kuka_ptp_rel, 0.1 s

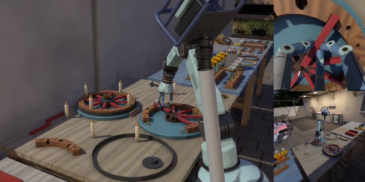R joints 46 21 97 18 54 56, 363 -341 71, 10 6 -99, -37 -93 -9, 9, tips 0 -20 147, 8 5 144, -6 5 145. Torso joints 158. Base. Camera -299 1152 753, 46 -82 -34, -87 -49 1

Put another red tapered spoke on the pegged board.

PTP_REL {A1 0.02, A2 0.14, A3 -0.03, A4 0.02, A5 -0.11, A6 -0.07}
GRIP(0.0)
